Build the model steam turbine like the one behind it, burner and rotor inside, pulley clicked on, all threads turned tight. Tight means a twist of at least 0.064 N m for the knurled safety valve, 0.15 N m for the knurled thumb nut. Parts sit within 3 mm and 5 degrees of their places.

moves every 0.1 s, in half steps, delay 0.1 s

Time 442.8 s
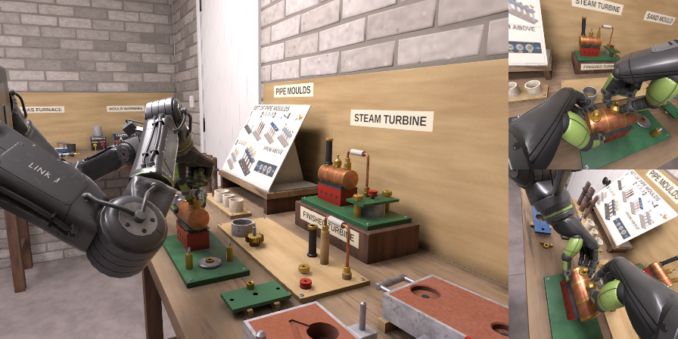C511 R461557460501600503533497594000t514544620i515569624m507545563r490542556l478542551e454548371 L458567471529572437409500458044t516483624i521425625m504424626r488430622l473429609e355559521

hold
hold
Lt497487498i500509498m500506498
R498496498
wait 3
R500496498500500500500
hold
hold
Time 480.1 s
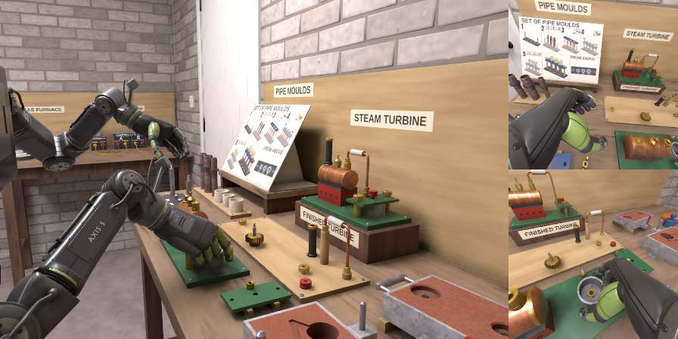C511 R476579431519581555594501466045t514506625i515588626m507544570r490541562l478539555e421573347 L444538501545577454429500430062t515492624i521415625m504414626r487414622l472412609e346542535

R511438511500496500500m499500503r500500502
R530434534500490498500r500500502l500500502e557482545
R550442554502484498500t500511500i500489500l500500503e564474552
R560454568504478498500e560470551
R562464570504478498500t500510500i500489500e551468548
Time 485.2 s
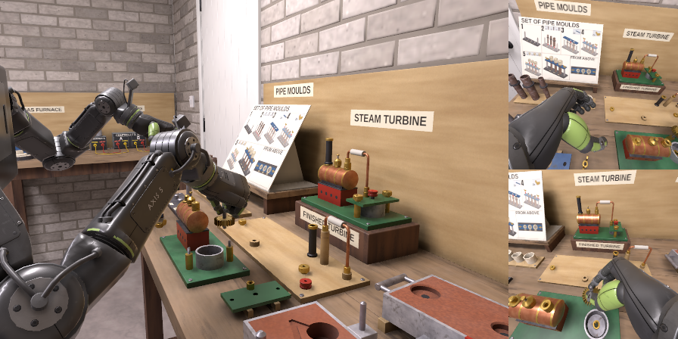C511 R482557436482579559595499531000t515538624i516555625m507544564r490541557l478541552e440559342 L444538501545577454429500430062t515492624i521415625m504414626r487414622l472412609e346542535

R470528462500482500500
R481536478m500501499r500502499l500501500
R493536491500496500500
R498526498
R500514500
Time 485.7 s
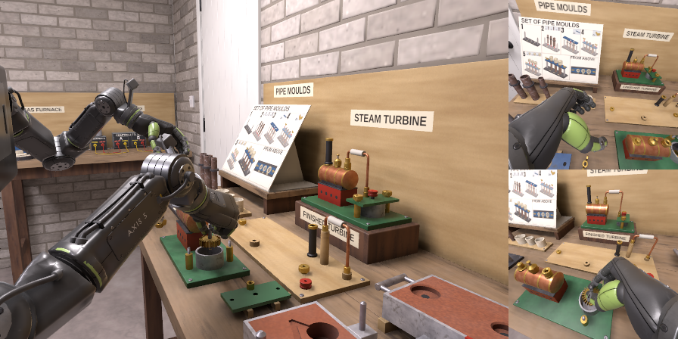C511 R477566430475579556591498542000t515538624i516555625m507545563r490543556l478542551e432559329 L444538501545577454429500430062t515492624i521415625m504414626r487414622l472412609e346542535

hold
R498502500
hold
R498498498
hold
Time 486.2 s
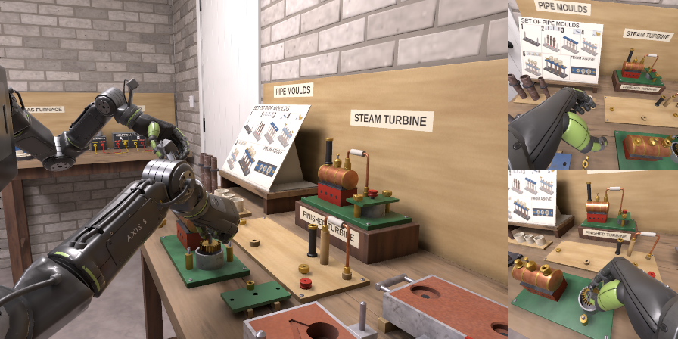C511 R477568430475579556591498542000t515538624i516555625m507545562r490543556l478542551e432559329 L444538501545577454429500430062t515492624i521415625m504414626r487414622l472412609e346542535

hold
hold
R498498502
R496500504498500498500
R496504504
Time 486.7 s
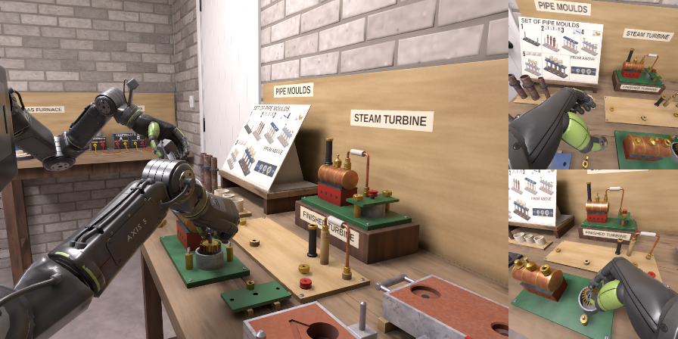C511 R477568430476579556591498542000t515538624i516555625m507545562r490543556l478542551e432559330 L444538501545577454429500430062t515492624i521415625m504414626r487414622l472412609e346542535

R496506502
R498508500
R498510498
R498510498t503509497
R498508498
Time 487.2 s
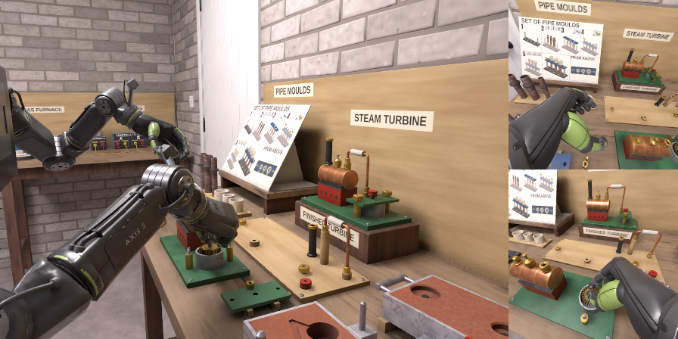C511 R476570431476580556591498542000t515538624i516555625m507545562r490543556l478542551e431560330 L444538501545577454429500430062t515492624i521415625m504414626r487414622l472412609e346542535

R498508500
R498508500
R498508500
R498508498
R498504498
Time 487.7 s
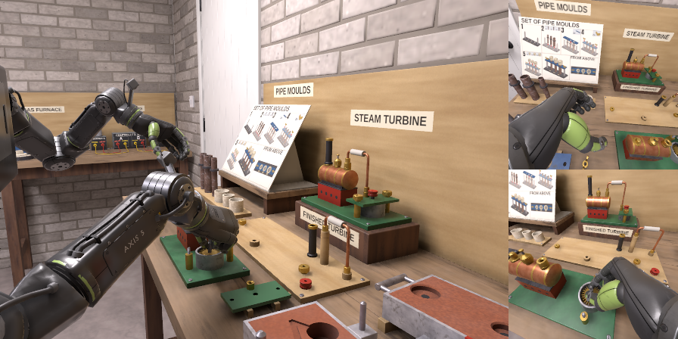C511 R476573431476580556591498542000t516538624i516555625m507545562r490543556l478542551e430561330 L444538501545577454429500430062t515492624i521415625m504414626r487414622l472412609e346542535

hold
hold
Rt501505498i501495498
Rt499500500i500499500
Rt500498500i500502500
Rt500496500i499504500
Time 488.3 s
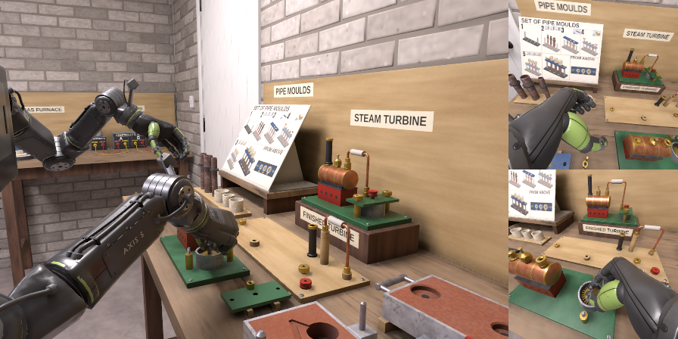C511 R476574431476580556591498542000t515536624i516556625m507545562r490543556l478542551e429561330 L444538501545577454429500430062t515492624i521415625m504414626r487414622l472412609e346542535

Ri499504500
hold
Ri500503500m500499505r500498503l501498503
Rt500499501m500499504r500499503l500499503
R498486500t500498501i500502500m500499508r500498506l500499504
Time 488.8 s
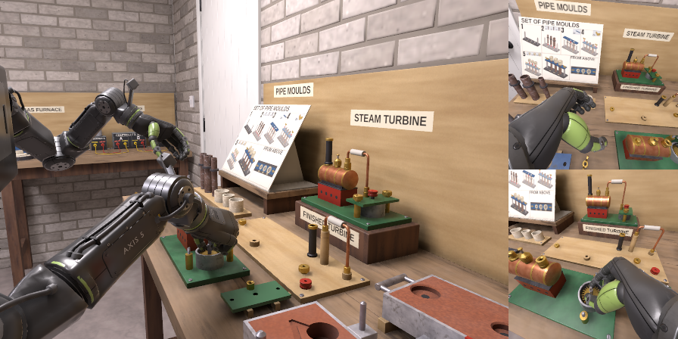C511 R476574431476580556591498542005t515533624i516561625m507544566r490542558l478541553e430561330 L444538501545577454429500430062t515492624i521415625m504414626r487414622l472412609e346542535

R498462500m500500505r500499503l500499502
R500446496500494498500t500488500i499512500l501498504
R505444491497486494500t500478500i500522500m499500502r500500502
R510450485495478489500i500520500m499500502l501499503
R512460483495472487500m500499503r500500502
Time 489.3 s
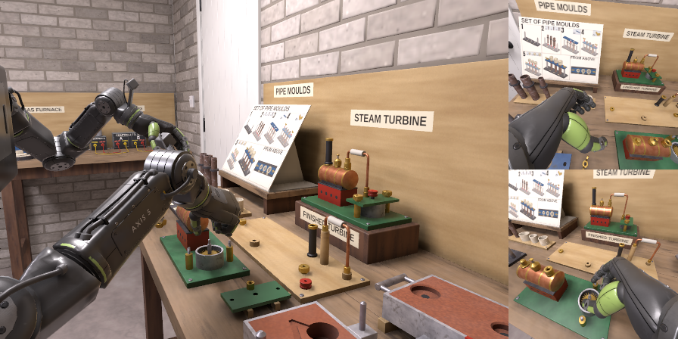C511 R477563429475581553588496548029t515517625i515578626m506544571r490541562l479539558e434557329 L444538501545577454429500430062t515492624i521415625m504414626r487414622l472412609e346542535

R512466481495470487500r500500502l500500502
R512470481495470487500r500500502
R512474481495474487500
R510478481497476490500r500499501
R510478481499478492500r500499501
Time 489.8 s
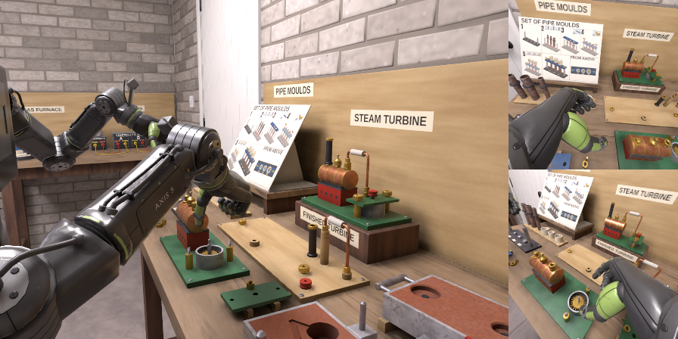C511 R481555424473587542571489569039t515509625i515584626m507543574r490541565l478539560e441549327 L445538501545577454429500430062t515492624i521415625m504414626r487414622l472412609e346542535

R513478479499482492500
R510482483499488494500
hold
hold
hold
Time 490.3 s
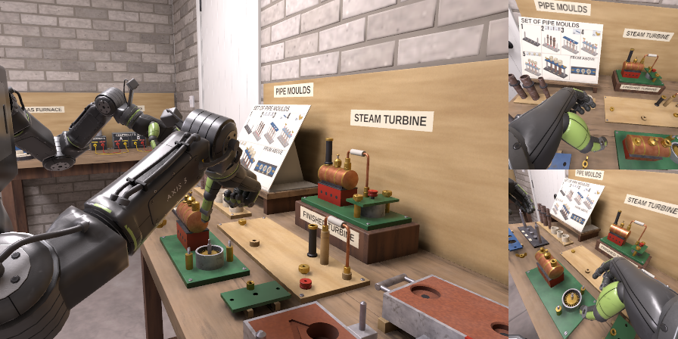C511 R483552421473588538562486577039t515509625i515584626m507543574r490540566l478539560e444545326 L444538501545577454429500430062t515492624i521415625m504414626r487414622l472412609e346542535

hold
hold
R498500502
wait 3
Rt500499500i500501500m500500501
Rt500495501i501507501m499501512
Rt500487500i505514500m498511532
Rt500482499i506518499m499540547
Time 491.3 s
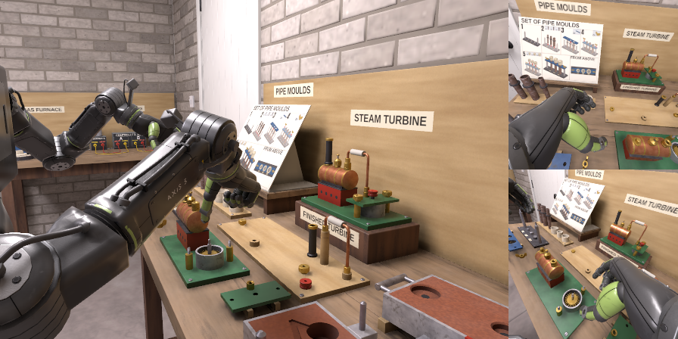C511 R483552421473588538562486577045t515506625i516589626m506543582r490540566l478539560e444545326 L444538501545577454429500430062t515492624i521415625m504414626r487414622l472412609e346542535

Rt500484498i507514498m501559537
Rm502550517
Rm501528502
hold
hold
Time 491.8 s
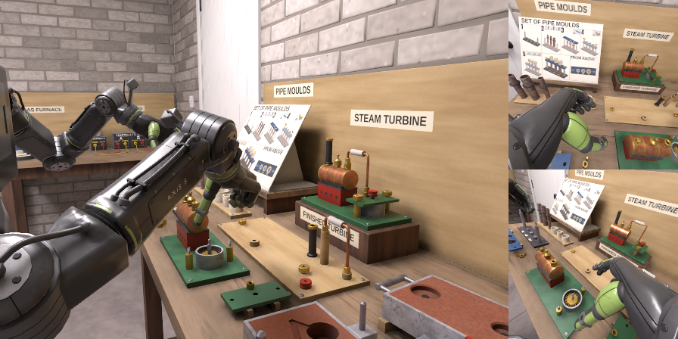C511 R483552421473588538562486577096t515488623i524605625m506605626r490540566l478539560e444545326 L444538501545577454429500430062t515492624i521415625m504414626r487414622l472412609e346542535

R507504489496490496500t500504501i500497501m500498500
R515510476495480493500t500516502i500488501m500488500
R519512472493474493500t500516501i500488501
R519512472491470491500i500490499m500489500
R517512474491468489500t500502499i500499499m500495500
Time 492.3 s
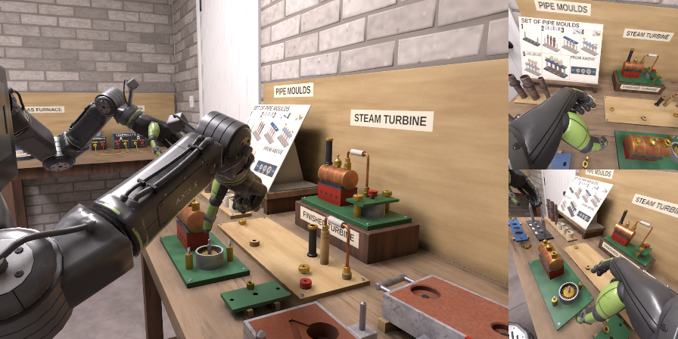C511 R487555416472591530549487586076t515503625i524593626m506595625r490540566l478539560e446543327 L444538501545577454429500430062t515492624i521415625m504414626r487414622l472412609e346542535

R515514476491466487500t499501500i500497500m500495500
R515514478491466487500i500498500
R515514478491466487500t500501500
R515512480494466485500
R513512479494466485500
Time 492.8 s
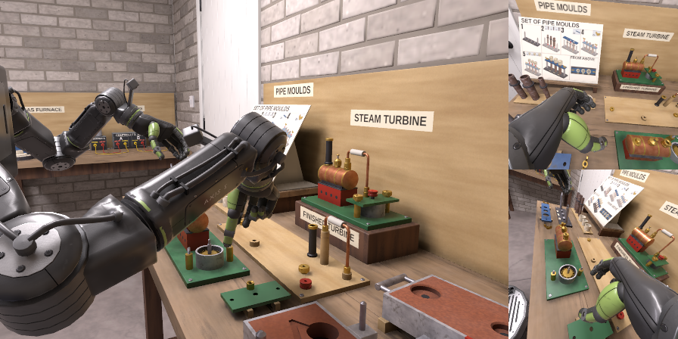C511 R491559410476596515521490597069t515505624i524589625m506589625r490540566l478539560e449541330 L445538501545577454429500430062t515492624i521415625m504414626r487414622l472412609e346542535

R513514479496466485500
R513516479496466483500
R513518479498466484500
R511518479498468486500
R511520479500470486500
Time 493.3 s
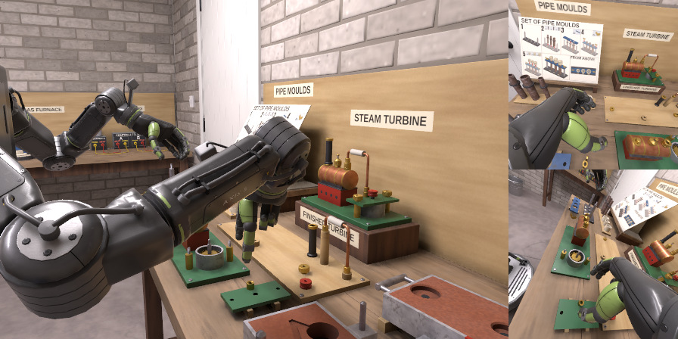C511 R496564404487599505488493599069t515505624i524589625m506589626r490540566l478539560e452539334 L444538501545577454429500430062t515492624i521415625m504414626r487414622l472412609e346542535

R510520481500470486500
R508522483499474488500
R506524487501478490500
R503526490501484492500
R501526494501488494500
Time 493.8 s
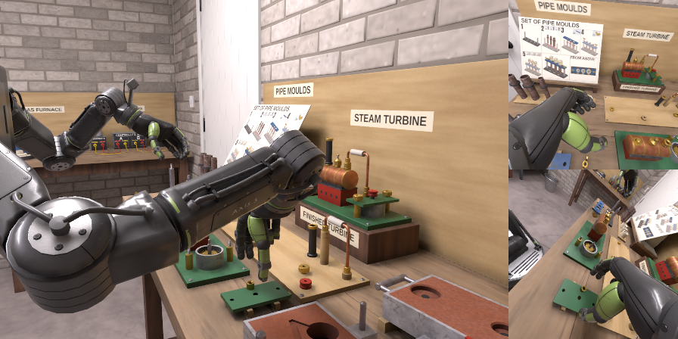C511 R499570399498600503463497593069t515505624i524589625m506589626r490540566l478539560e453539335 L445538501545577454429500430062t515492624i521415625m504414626r487414622l472412609e346542535

R498518496
R498510498
R500506500
hold
R498500500
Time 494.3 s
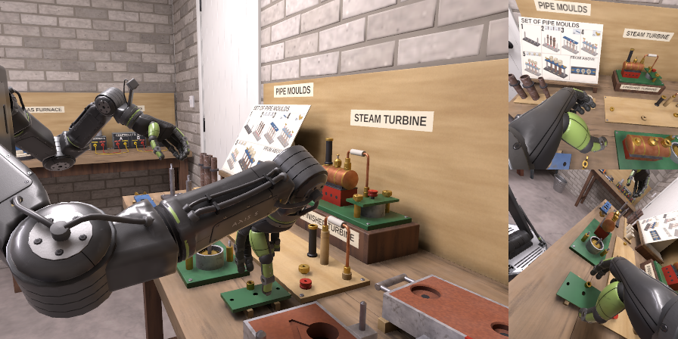C511 R500575399501600503458497591069t515505624i524589625m506589626r490540566l478539560e453541336 L444538501545577454429500430062t515492624i521415625m504414626r487414622l472412609e346542535

hold
hold
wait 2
R496508498
R496520496498500500500
R496526496
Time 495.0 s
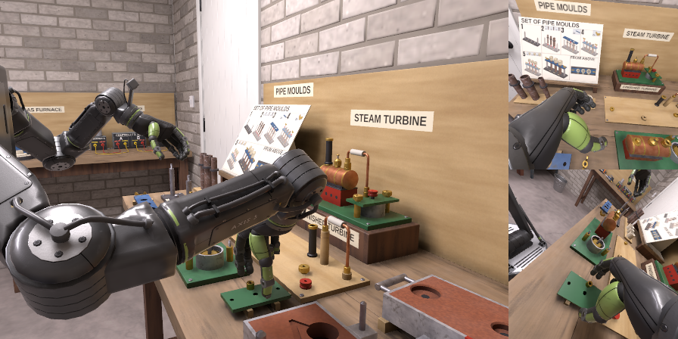C511 R500577398501600503458498591069t515505624i524589625m506589626r490540566l478539560e452541336 L444538501545577454429500430062t515492624i521415625m504414626r487414622l472412609e346542535

R498526500
R498522500
R498516500
hold
R498500500
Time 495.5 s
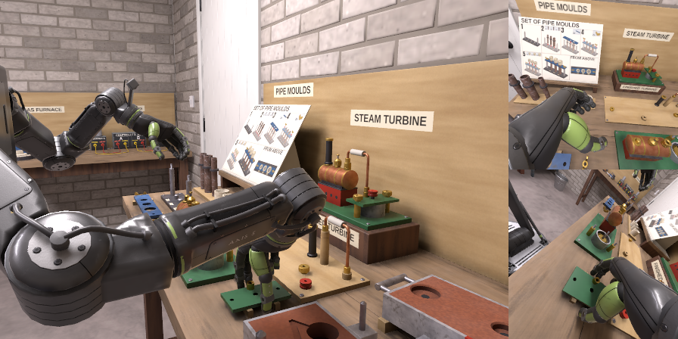C511 R500583398501600502458498591069t515505624i524589625m506589626r490540566l478539560e451543336 L445538501545577454429500430062t515492624i521415625m504414626r487414622l472412609e346542535

Rt500505500i500495500m500495500
hold
Rt500505500i500495500m500495500
Rt500505500i500495500m500495500
Rt500505500i500495500m500495500
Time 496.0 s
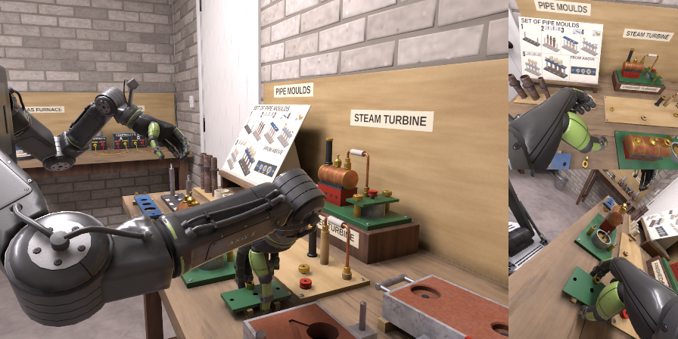C511 R500583398501600502458498591059t515510624i524584625m506584626r490540566l478539560e451543336 L445538501545577454429500430062t515492624i521415625m504414626r487414622l472412609e346542535

Rt500504500i500495500m500495500
Ri500499500m500499499
Rt500511499i500496500m500496499r500501498l501501498
Rt501518498i499493499m500493498r500500497
Rt501518498i499492499r500500497l501500497
R498494500t501518498i499490499m500490498r500500497l501500497
R498478500r500500497
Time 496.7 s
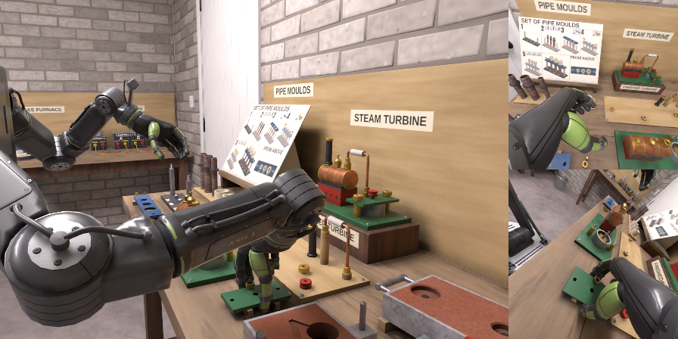C511 R500583398501600502458498591053t515513624i523581625m506581625r490540563l479539558e451543336 L445538501545577454429500430062t515492624i521415625m504414626r487414622l472412609e346542535

R496460504r500500497l500500498
R486446516r500500497l500500498
R474438531
R462440550r500501497l500501498
R452450565498500500500
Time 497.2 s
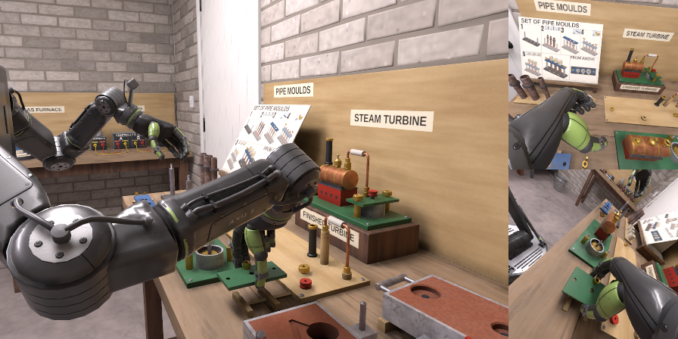C511 R497573402501600502458498591053t515513624i523581625m506581625r490540559l479539554e453541336 L445538501545577454429500430062t515492624i521415625m504414626r487414622l472412609e346542535

R447460572
R447470572r499501499l500501498e511502527
R450482567
R454488561
R459496554502500500500t501519497r500501499l500501499
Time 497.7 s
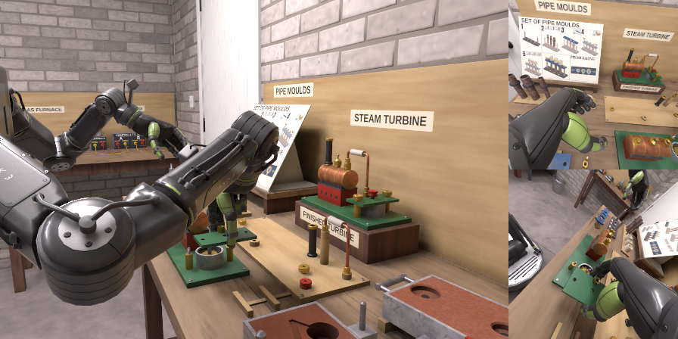C511 R482563422501600501458499591053t515513624i523581625m506581625r490542557l478541551e455542345 L444538501545577454429499430062t515492624i521415625m504414626r487414622l472412609e346542535

R467504544
R474512529
R484518518
R491516507
R498510500
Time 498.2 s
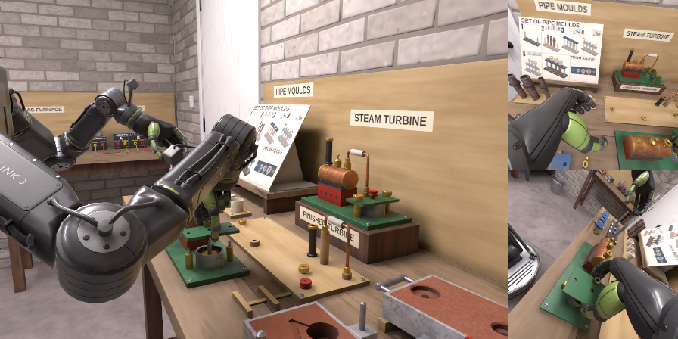C511 R476567431501600502458499591053t515513624i523581625m506581625r490542556l478542551e455545349 L444538501545577454429500430062t515492624i521415625m504414626r487414622l472412609e346542535

R500506498
hold
R498500498
hold
hold
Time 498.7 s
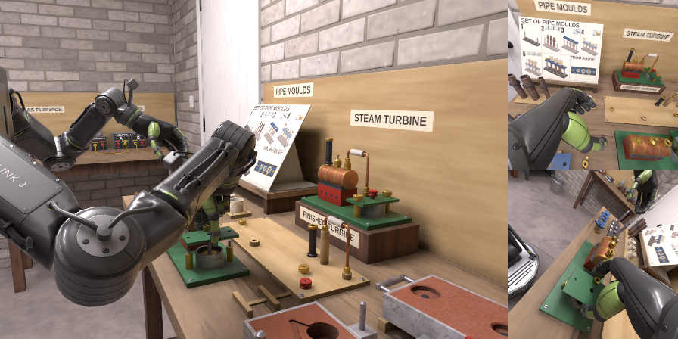C511 R476568431501600502458499591053t515513624i523581625m506581625r490542556l478542551e454546349 L444538501545577454429500430062t515492624i521415625m504414626r487414622l472412609e346542535

hold
hold
hold
R498496498
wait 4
R498498498498500500500
R498502500
R498506500
R498508498
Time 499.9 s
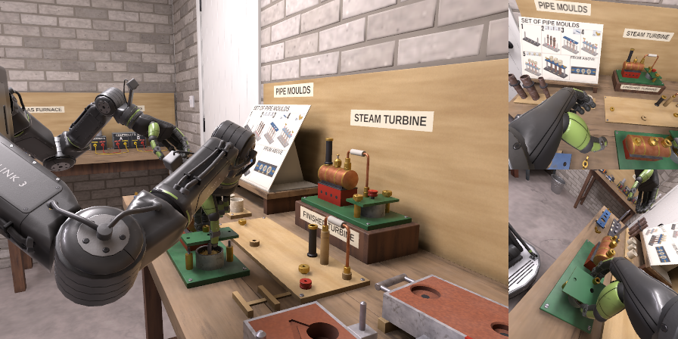C511 R476569431501600501458499591053t515513624i523581625m506581625r490542556l478542551e454546349 L444538501545577454429500430062t515492624i521415625m504414626r487414622l472412609e346542535

R498508498
R498508498
R498508498
R498506498
R498506500
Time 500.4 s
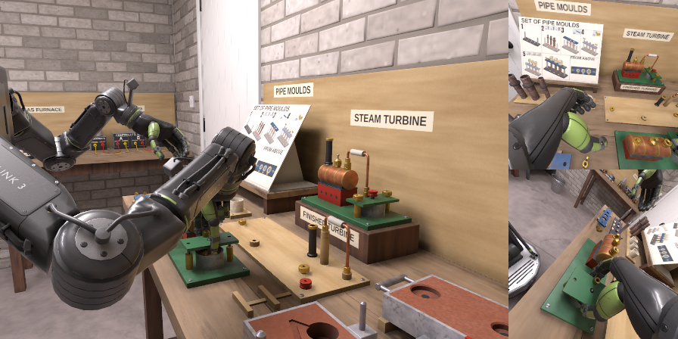C511 R476571431501600501458499591053t515513624i523581625m506581625r490542556l478542551e454547349 L444538501545577454429500430062t515492624i521415625m504414626r487414622l472412609e346542535

R498508500
R498508498
R500508498
R500508498
R498506498
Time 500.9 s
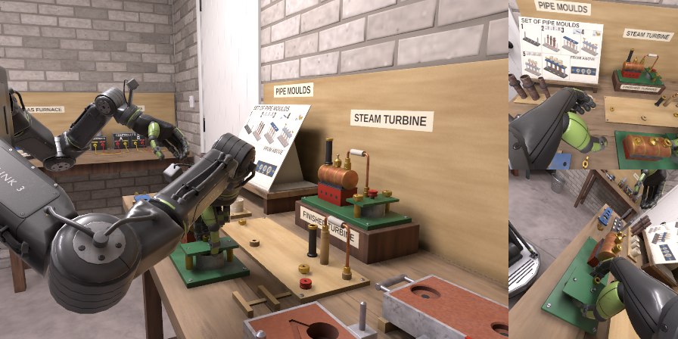C511 R476574431501600501458499591053t515513624i523581625m506581625r490542556l478542551e453548349 L444538501545577454429500430062t515492624i521415625m504414626r487414622l472412609e346542535

hold
hold
hold
Rt501509499i500495499m500496499
Rt500499500i500499500m500499500
Rt500498500i500502500m500502500
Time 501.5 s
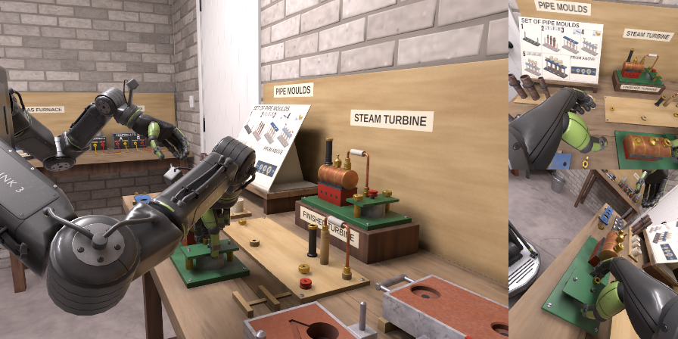C511 R476575431501600501458499591054t515512624i524581625m506581625r490542556l478542551e453548348 L444538501545577454429500430062t515492624i521415625m504414626r487414622l472412609e346542535

Rt500496500i500504500m500504500
Rt500494500i500507500m500507500r500499502l500499501
Rt500495500i500505500m500505500r500497503l501497503
Rt500498500i500502500m500502500r500499506l500499504
Rr500499504l500499503
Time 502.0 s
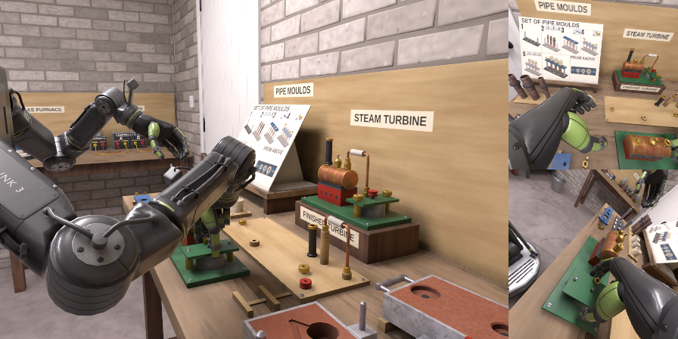C511 R476575431501600501458499591067t515506624i524588625m506588625r490540558l478540553e453548348 L444538501545577454429500430062t515492624i521415625m504414626r487414622l472412609e346542535

R498484500r500500503l501499506
R498460500r500500502
R504442498500506500500r500500502
R517436496500518500500r500500502
R525440493500526500500r500500502
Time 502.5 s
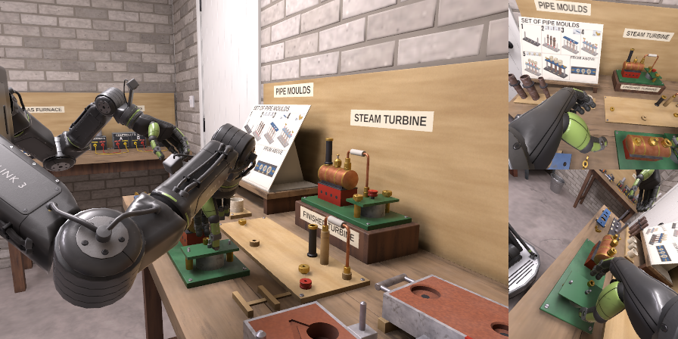C511 R476568431501600501459500591066t515506624i524587625m506587625r490540563l479539559e455545349 L444538501545577454429499430062t515492624i521415625m504414626r487414622l472412609e346542535

R531450492500530500500r500500502
R533460492500530500500r500500502
R533466492500528498500
R531472492500524498500
R533474492500522500500
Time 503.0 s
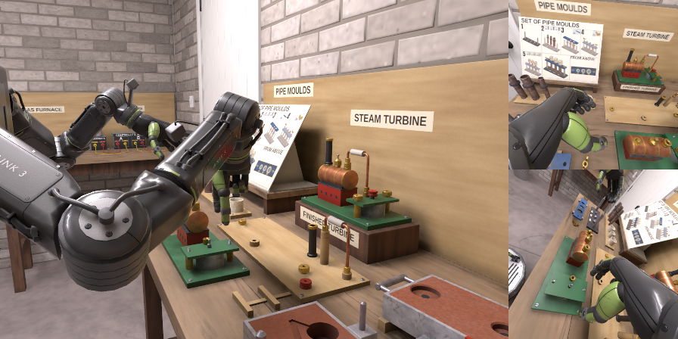C511 R485555429501600501487499599066t515506624i524587625m506587625r490540566l479539559e458539347 L444538501545577454429500430062t515492624i521415625m504414626r487414622l472412609e346542535

R527480493500514500500
R513488495500506500500
hold
hold
hold
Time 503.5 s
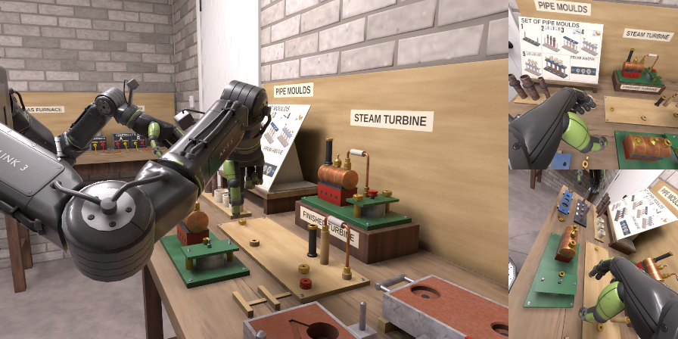C511 R490551428500600501496499600066t515506624i524587625m506587625r490540566l479539559e459538348 L444538501545577454429500430062t515492624i521415625m504414626r487414622l472412609e346542535

Rt500498500i499503500m500495499
Rt500493501i497509501m499478490
Rt500486500i494515500m499464472
Rt500485498i493514498m500464460
Rt500489498m501480462
hold
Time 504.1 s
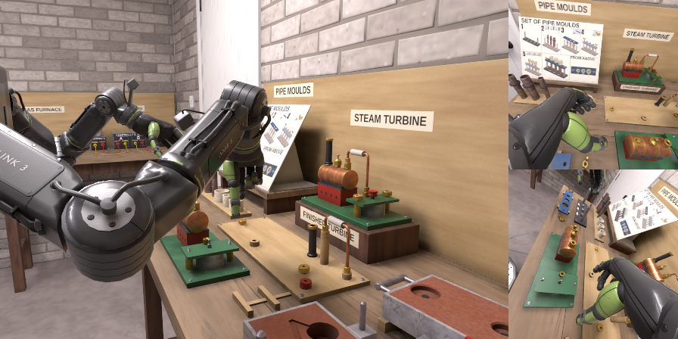C511 R490551428501600501496499600068t515493624i518602625m505551598r490540566l479539559e459538348 L444538501545577454429500430062t515492624i521415625m504414626r487414622l472412609e346542535

R498498500
Rm500499497
hold
R504500496500502500500t500513502i499487502m500500499
R521504494500510498500t500517502i499483502
